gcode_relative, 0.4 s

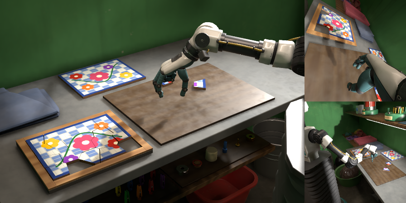R 479 -465 922, 1 0 -100, 97 25 1, 54, tips 15 12 124, 24 82 126, 6 81 125, -10 40 66, -21 40 59. Base. Camera 218 756 1599, 23 -84 -49, -97 -25 -1

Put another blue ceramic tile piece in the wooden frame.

G91 G1 X-35.7 Y-102.0 Z-6.2 A0.2 B0.2 C-8.1 S54.6
